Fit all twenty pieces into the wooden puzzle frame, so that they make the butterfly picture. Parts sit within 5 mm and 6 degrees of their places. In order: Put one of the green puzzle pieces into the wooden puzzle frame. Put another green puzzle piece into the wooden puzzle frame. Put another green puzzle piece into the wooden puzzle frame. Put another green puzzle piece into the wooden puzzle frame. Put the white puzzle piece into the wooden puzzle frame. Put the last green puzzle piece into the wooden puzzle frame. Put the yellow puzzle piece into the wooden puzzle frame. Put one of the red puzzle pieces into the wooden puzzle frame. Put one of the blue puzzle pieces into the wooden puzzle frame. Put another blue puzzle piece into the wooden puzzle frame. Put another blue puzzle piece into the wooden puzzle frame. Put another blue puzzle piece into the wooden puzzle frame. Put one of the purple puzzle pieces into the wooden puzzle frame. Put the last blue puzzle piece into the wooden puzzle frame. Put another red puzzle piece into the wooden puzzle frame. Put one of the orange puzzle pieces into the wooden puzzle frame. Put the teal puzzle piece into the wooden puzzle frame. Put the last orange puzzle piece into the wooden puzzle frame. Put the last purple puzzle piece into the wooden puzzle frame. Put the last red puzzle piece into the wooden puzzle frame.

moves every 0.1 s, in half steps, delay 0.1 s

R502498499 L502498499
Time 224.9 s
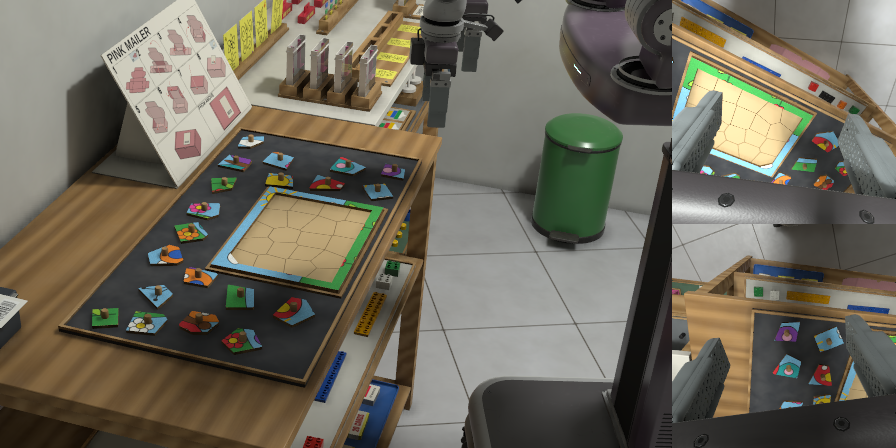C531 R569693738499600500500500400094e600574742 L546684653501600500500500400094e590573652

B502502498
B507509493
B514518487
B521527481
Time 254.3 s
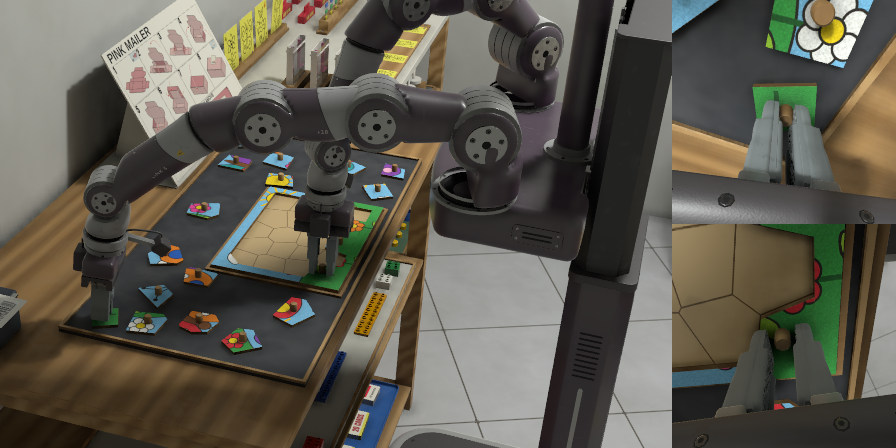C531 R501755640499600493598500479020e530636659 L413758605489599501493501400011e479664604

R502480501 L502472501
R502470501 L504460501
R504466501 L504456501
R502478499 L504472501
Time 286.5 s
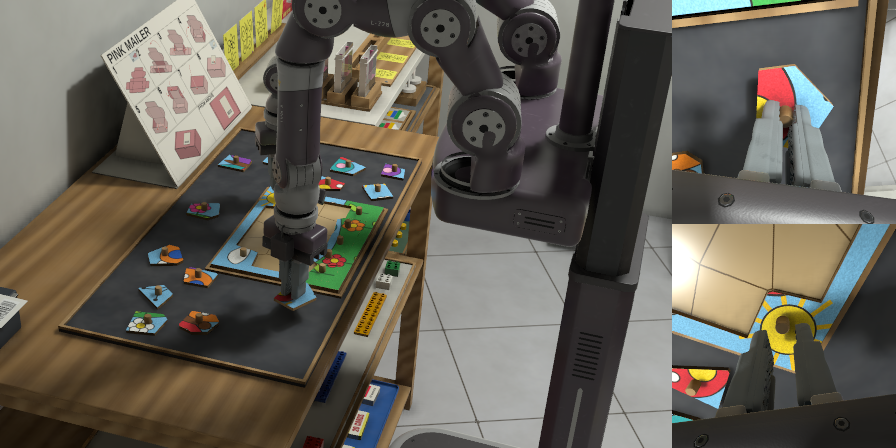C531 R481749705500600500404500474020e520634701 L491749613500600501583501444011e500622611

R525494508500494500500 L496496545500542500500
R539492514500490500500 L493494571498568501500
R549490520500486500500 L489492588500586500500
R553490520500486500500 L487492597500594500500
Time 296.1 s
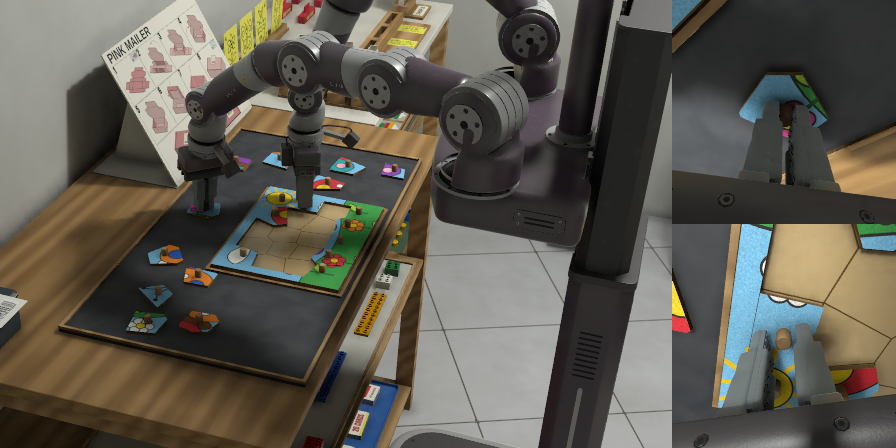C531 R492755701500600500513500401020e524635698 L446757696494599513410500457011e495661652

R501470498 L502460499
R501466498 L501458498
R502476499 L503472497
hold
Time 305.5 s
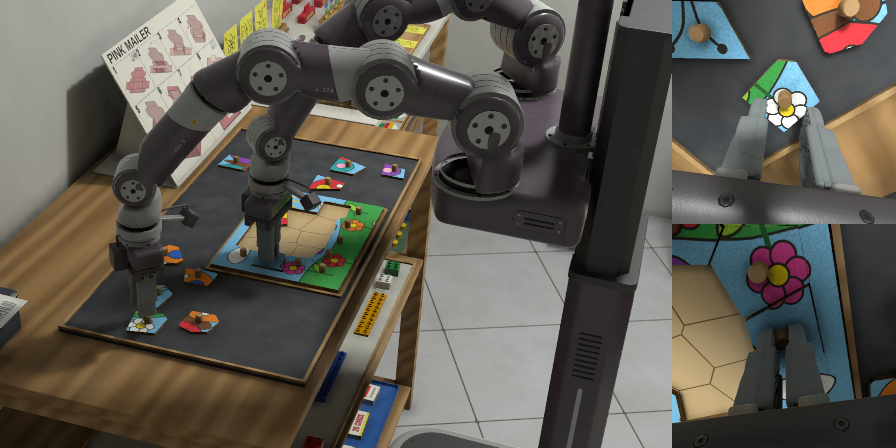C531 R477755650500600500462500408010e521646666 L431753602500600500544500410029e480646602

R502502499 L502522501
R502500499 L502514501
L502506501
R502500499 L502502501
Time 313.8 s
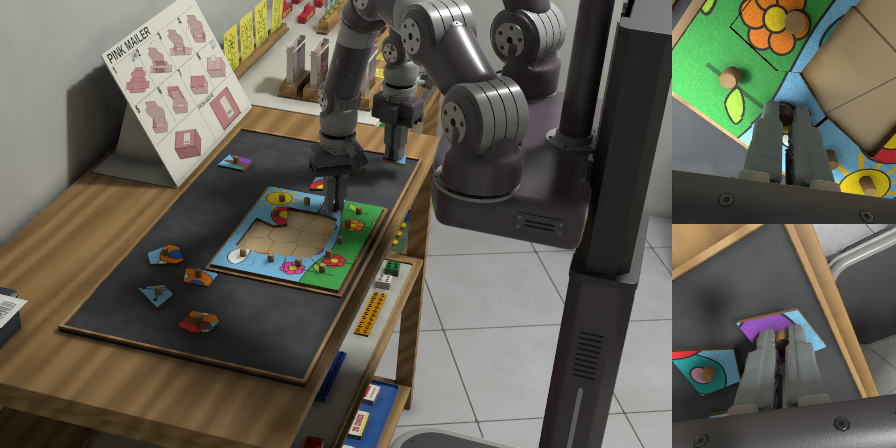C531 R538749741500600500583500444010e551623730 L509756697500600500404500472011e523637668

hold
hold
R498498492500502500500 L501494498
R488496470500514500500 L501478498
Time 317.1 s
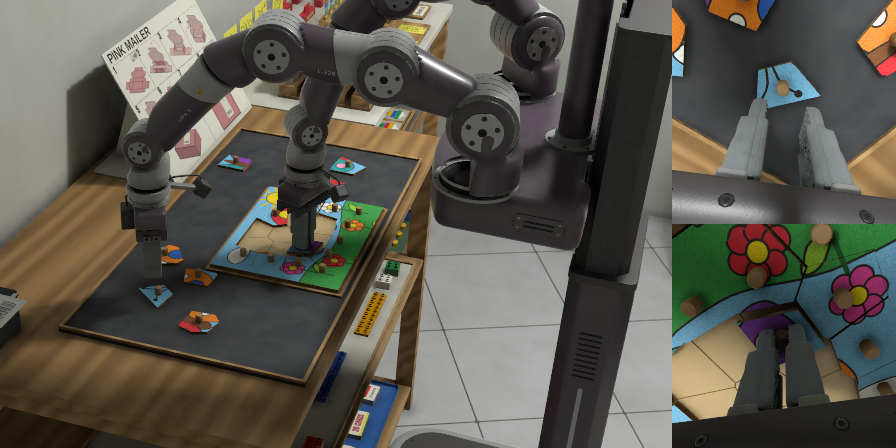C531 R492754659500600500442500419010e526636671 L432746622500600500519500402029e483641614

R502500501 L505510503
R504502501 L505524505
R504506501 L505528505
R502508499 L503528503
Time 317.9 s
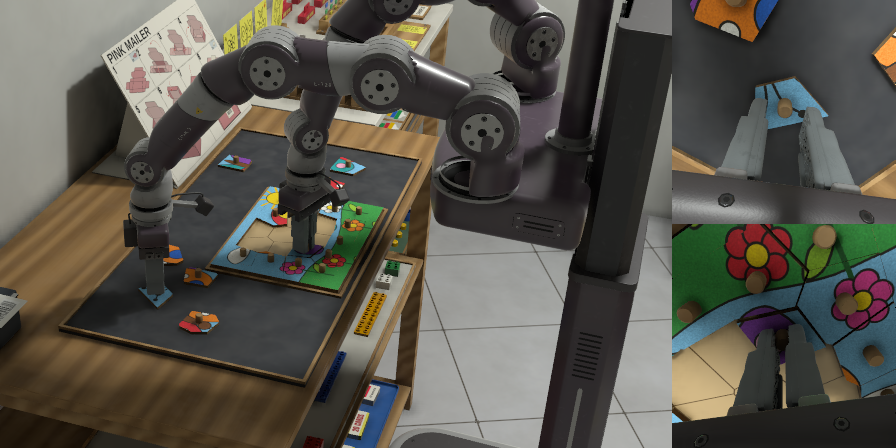C531 R493756659500600500442500419010e526637670 L432756623500600500519500402029e481649615

R506500498 L502506499
L502502499
hold
hold
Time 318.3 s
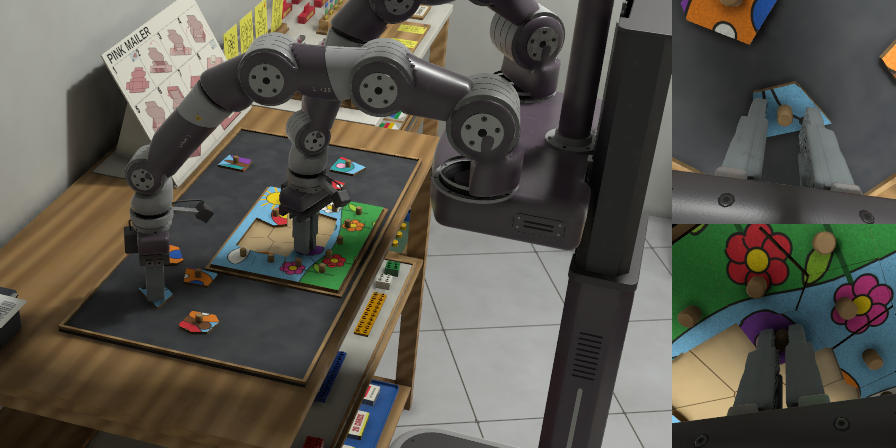C531 R493756658500600500442500419010e526637670 L432758623500600500519500402029e481651615

R502500501500500500510 L502496501500500500472
hold
hold
R502498501 L502498501
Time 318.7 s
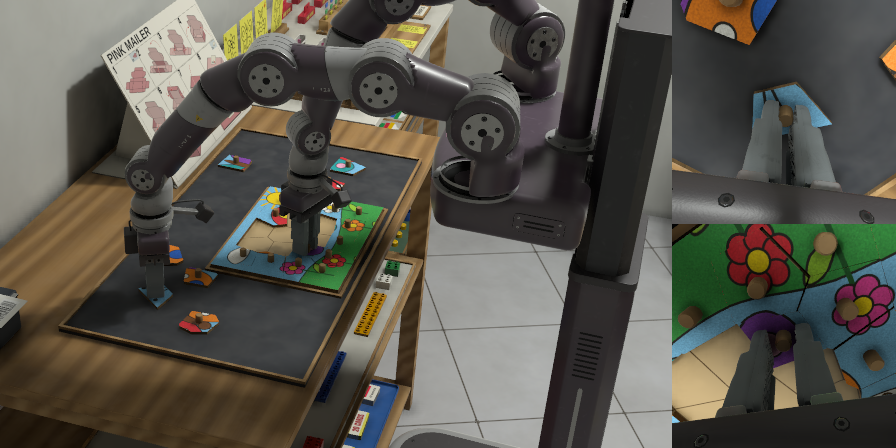C531 R493756658500600500442500419020e526637670 L432758623500600500519500402011e481651615

R502496501 L502496501
R502490501 L502486501
R502480501 L502472501
R502470501 L502460501
R502466501 L504458501
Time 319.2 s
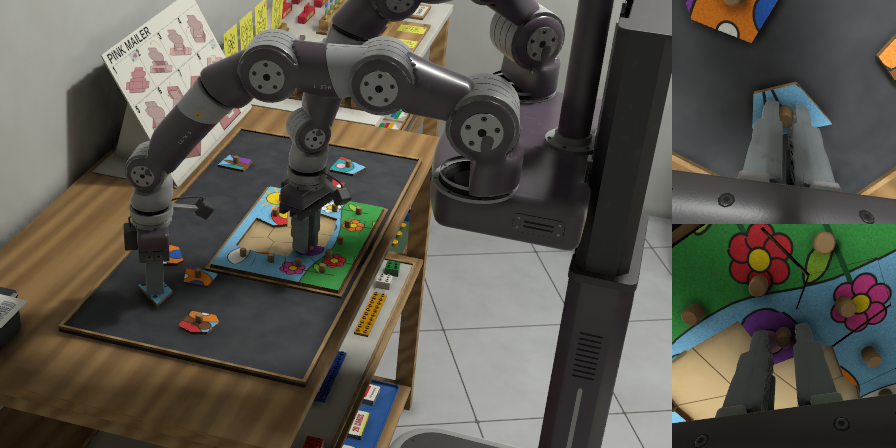C531 R494753659500600500442500419020e527634670 L432754623500600500519500402011e482646615

R502476501 L502470501
hold
L502498499
hold
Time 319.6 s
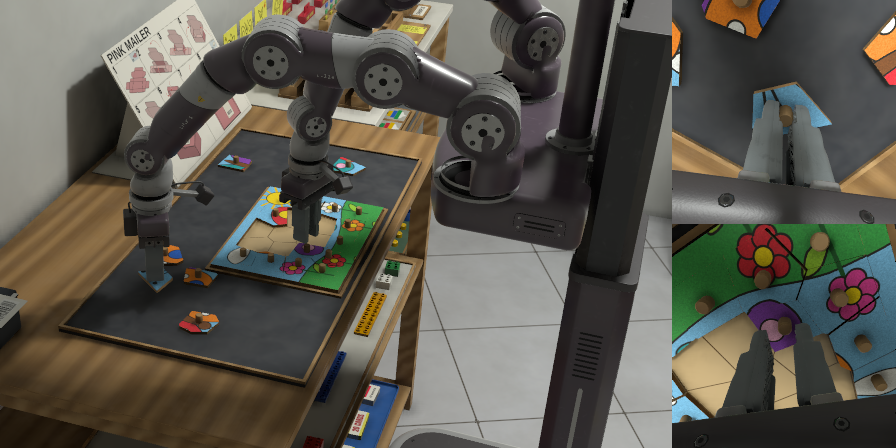C531 R494749659500600500442500419020e528632670 L433750623500600500519500402011e482644615

hold
hold
R506494528500484500508 L523494529500512500500
R509490556500466500500 L544492560500528500500
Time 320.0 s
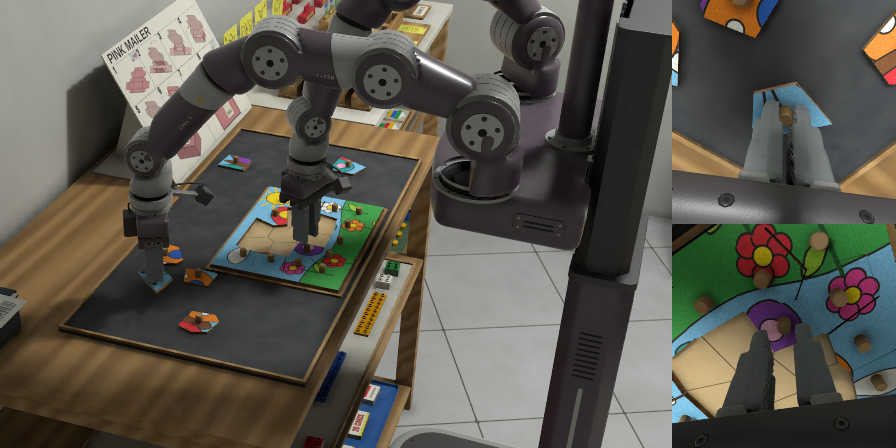C531 R494749661500600500446500416028e528631672 L434750624500600500515500401011e483642616

R512486582500454500500 L559488585500540500500
R514484596500446500500 L569490597500546500500
R515486598500442500500 L572492601500546500500
R513488598500442500500 L574496602502548499500
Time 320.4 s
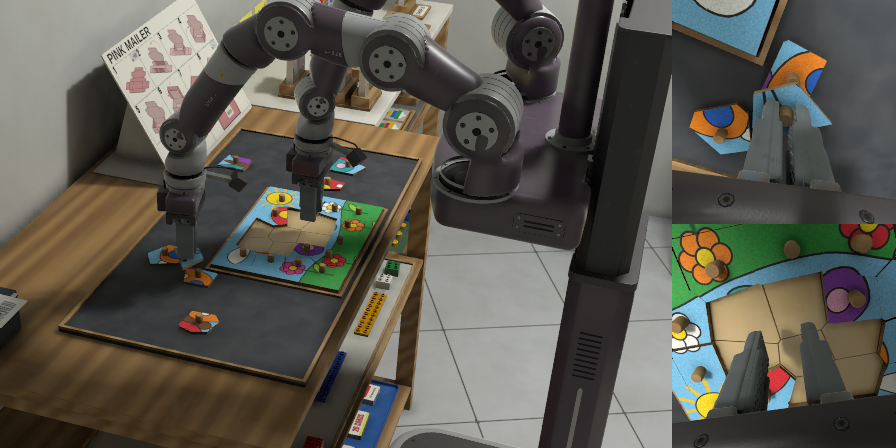C531 R497746680500600500482499402028e529627684 L448748644499600499483499402011e489635629

R513490598502442499500 L573498600502548499500
R513492598502442499500 L572502601501548498500
R513496598500442500500 L570504597501546498500
R513498598500442500500 L567506591502544499500
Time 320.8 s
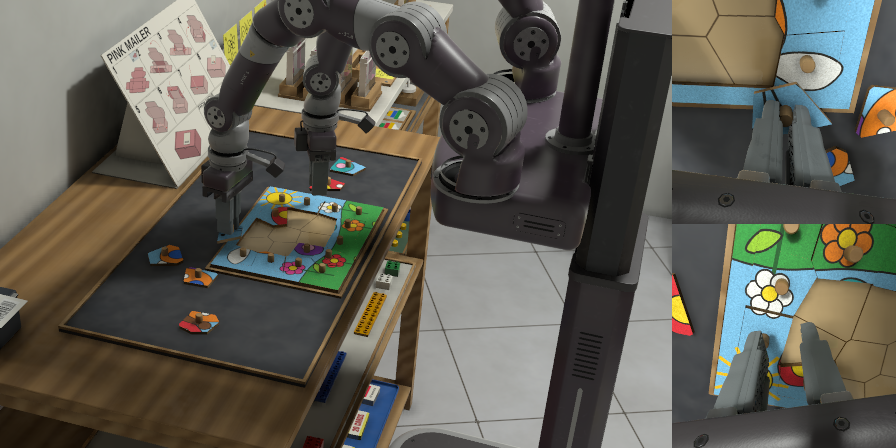C531 R499745701500600499525499403028e530625698 L464749665500600500449500414011e497633643

R512498596502444499500 L556506576500536500500
R512498588502448501500 L540508555500526500500
R510500572502456501500 L523520529502516499500
R508500552502468499500 L507528509
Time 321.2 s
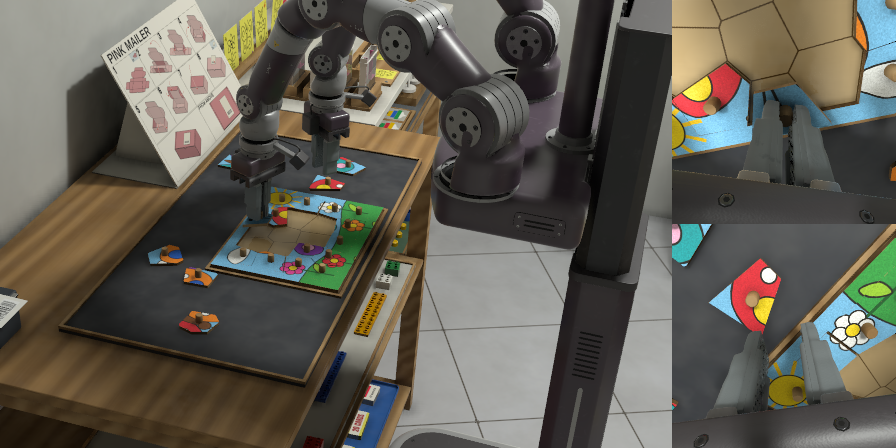C531 R502745720499600499560500420028e532625711 L474751677500600500432499426011e503636651

R503500526502484499500 L499520498
hold
hold
hold
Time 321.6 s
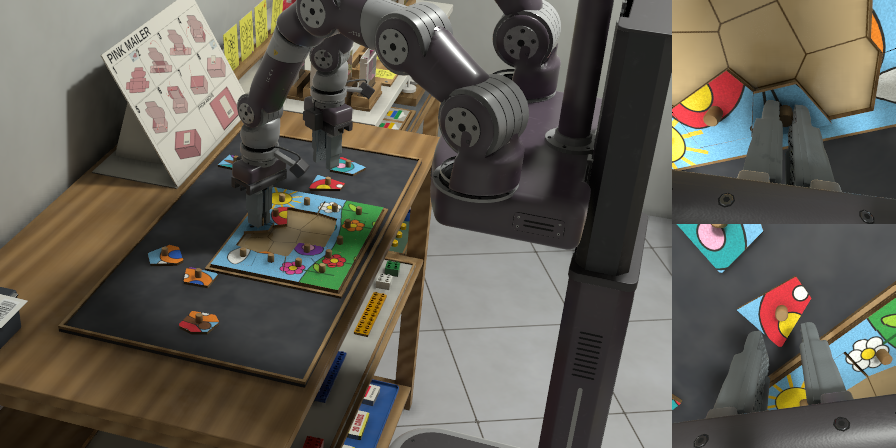C531 R503745724500600500565500424028e532625713 L473754677500600500432500426011e502638652

R502498499
hold
L501500498
L501500496
hold
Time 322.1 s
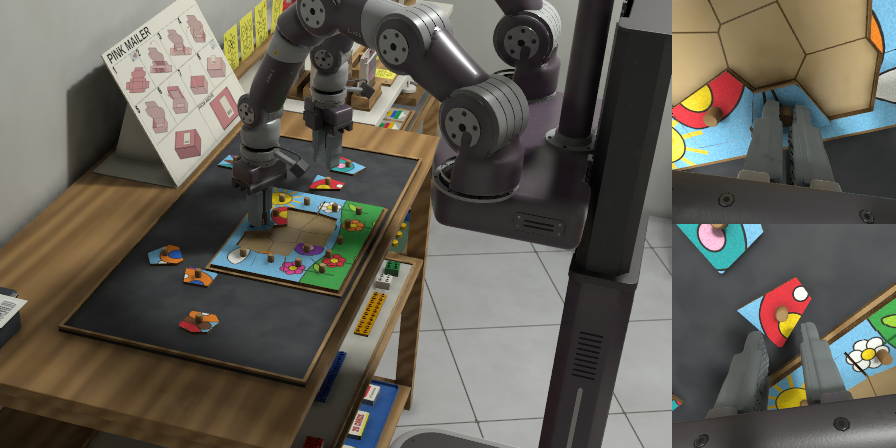C531 R503745724500600500565500424028e532625713 L473754677500600500432500426011e502638651

hold
hold
R502510501
R503522503 L500500500
R503528503 L500504500
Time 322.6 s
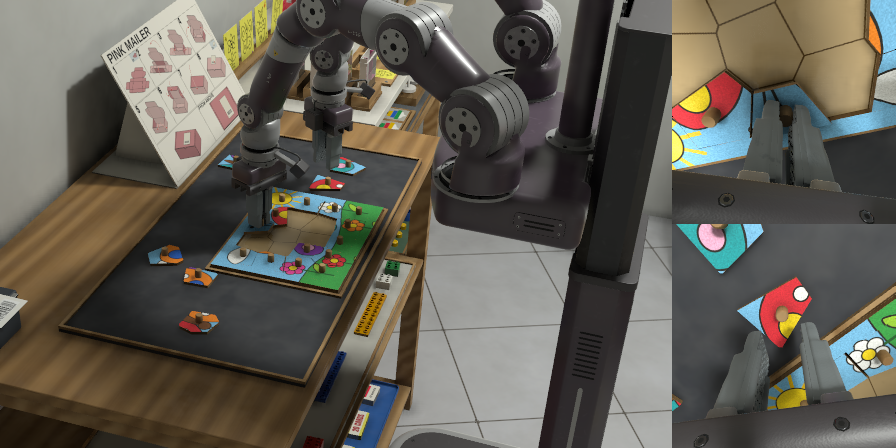C531 R503747724500600500565500424028e532627714 L473754677500600500432500426011e502638651

R502528501 L502508499
R502528499 L502506501
R503528497 L501502502
R501520498 L499500504
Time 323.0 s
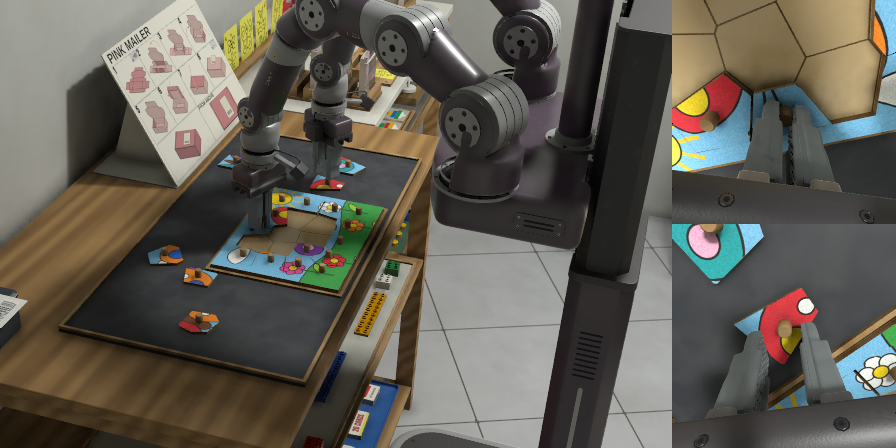C531 R503754725500600500565500424028e529633715 L473756677500600500432500426011e502640652

R501512498 L499500504
R501506498 L501500502
R502502499
hold
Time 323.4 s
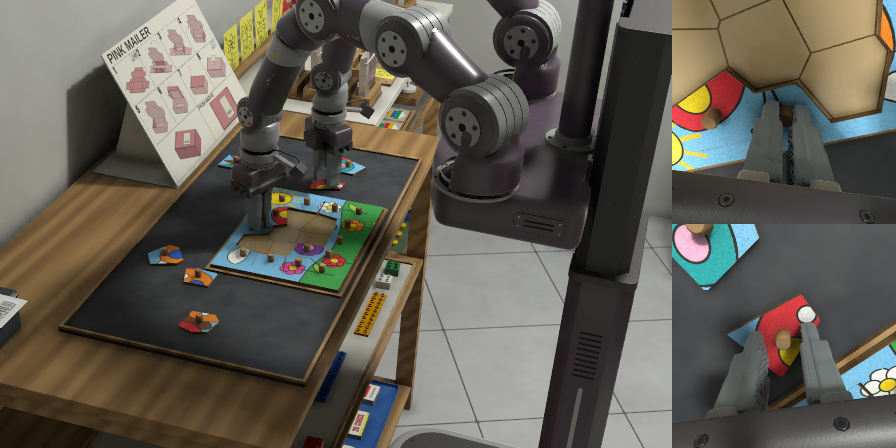C531 R503757725500600500565500424028e529635715 L473756678500600500432500426011e502640652

hold
R499498498500498500472 L502500499500500500510
hold
L501498498
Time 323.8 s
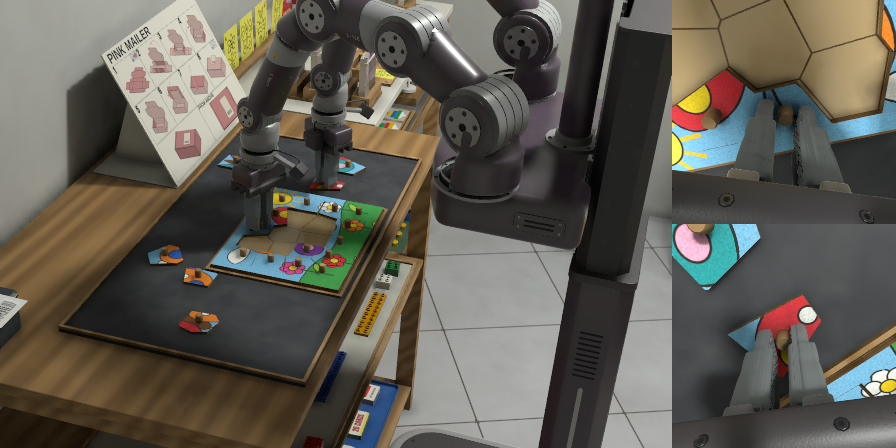C531 R503757725500600500566500425011e529635715 L473757678500600500432500426021e502641652

hold
L501496498
R502486499 L502490499
R502472499 L502480499
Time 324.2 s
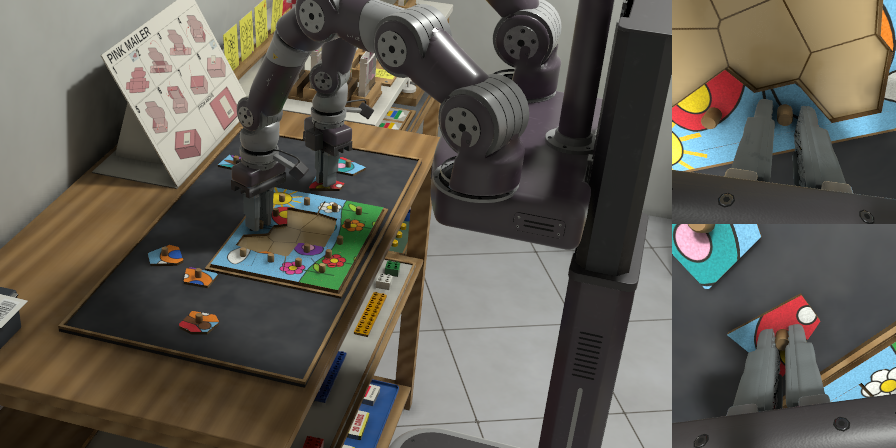C531 R503756725500600500566500425010e529634715 L473756678500600500432500426021e502640652

R503462497 L501470498
R503458497 L501466498
R501472498 L501476498
hold
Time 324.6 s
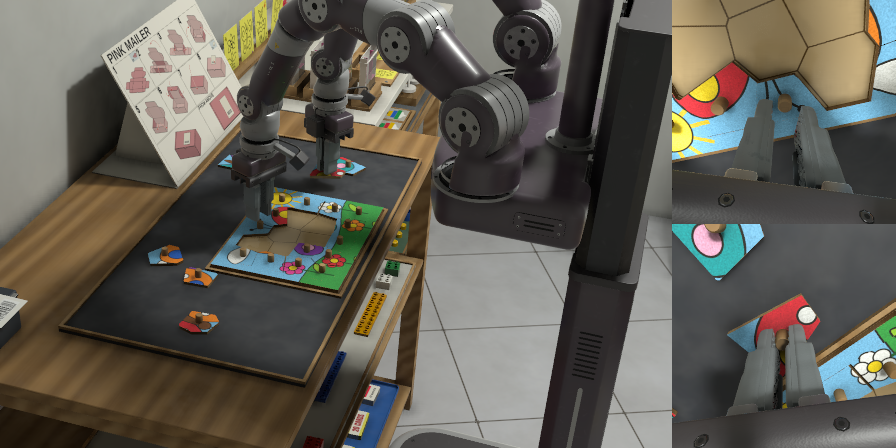C531 R503748725500600500566500425010e531628714 L473750678500600500432500426021e503635651

hold
hold
hold
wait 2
R501498498 L504498499
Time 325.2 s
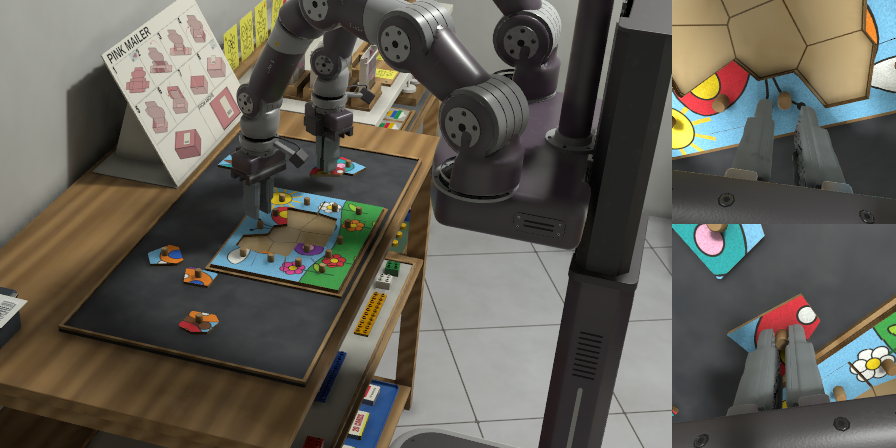C531 R503748725500600500566500425010e531628714 L473750678500600500432500426021e503635651

hold
R501498498
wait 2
R495496481500524500500 L484494486501492502508
R489494460502548499500 L464490475502482501500
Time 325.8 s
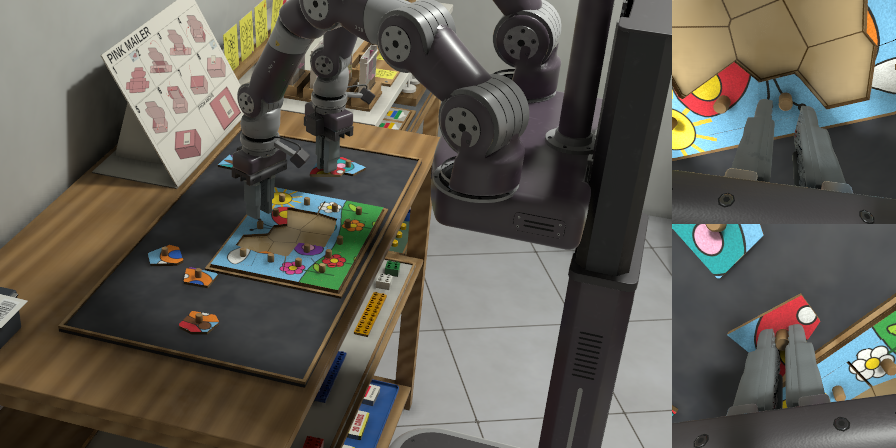C531 R503748724500600500564500423010e531628713 L473750678500600500433500426021e503635651

R482494443502564499500 L451488466502476501500
R478494436500576500500 L443488460501474502500
R477496432500582500500 L439486459501472504500
R479496431498582501500 L441488460501470504500
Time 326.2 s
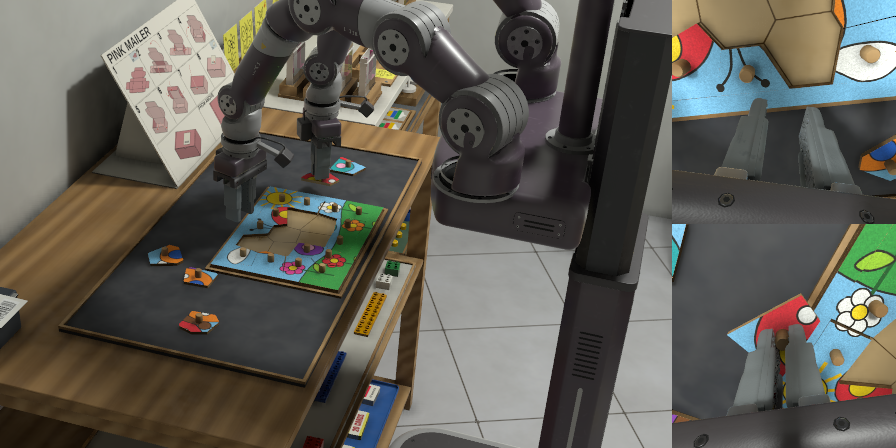C531 R498748712500600501518501402010e528628704 L461748671499600501447500415029e497635644

R479498431499584502500 L439490461501470504500
R479502433501582502500 L439492461501472504500
R479504433500580500500 L439492459501472504500
R479502439498574501500 L441494460501472504500
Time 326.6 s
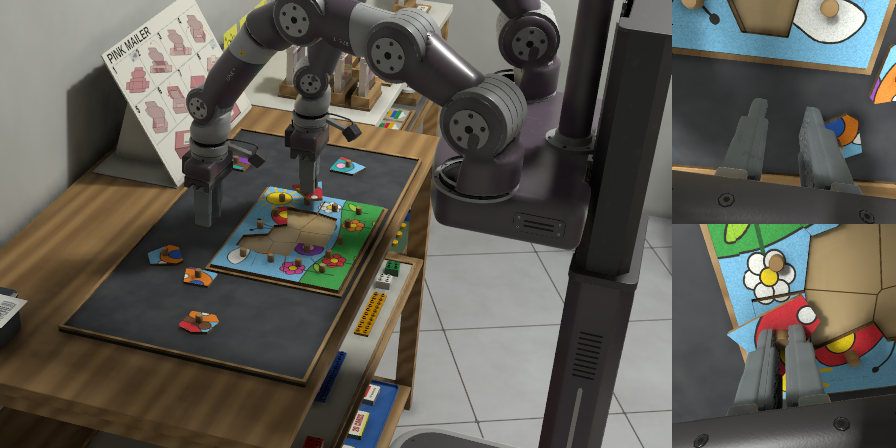C531 R493748697500600501458501409010e526629694 L447746663496600501468500405029e492639638

R484502450498560501500 L444496462501472504500
R488504464498546501500 L447496465499474504500
R495518481500526500500 L457498471499478504500
R500528494 L469498479501484502500
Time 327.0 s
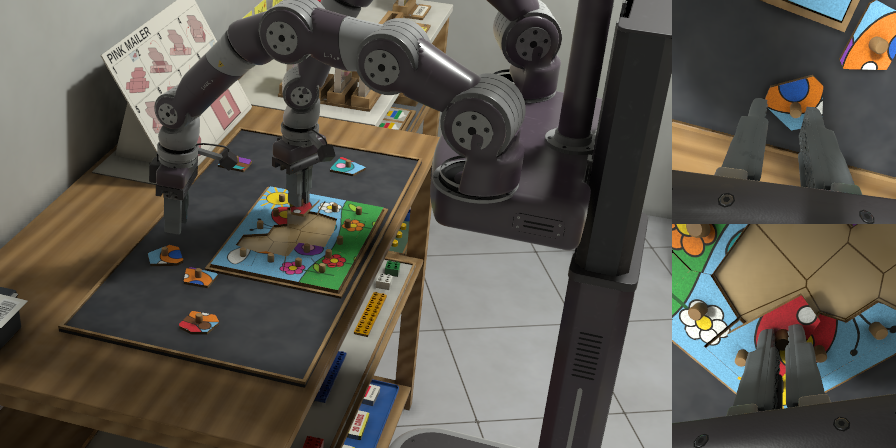C531 R489749688500600500425500434010e524632689 L435745655494600501487500401029e487644633

R502522499 L485498490501492502500
hold
R502498501
hold
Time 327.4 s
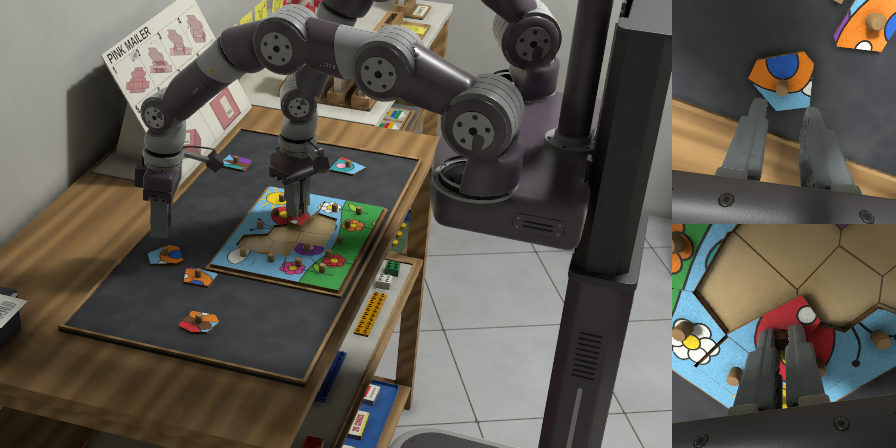C531 R489753687500600500424500435010e523634689 L431746653493600501493500400029e487645632

L502498499
hold
R502500501 L500498500
L501498502
R502498501
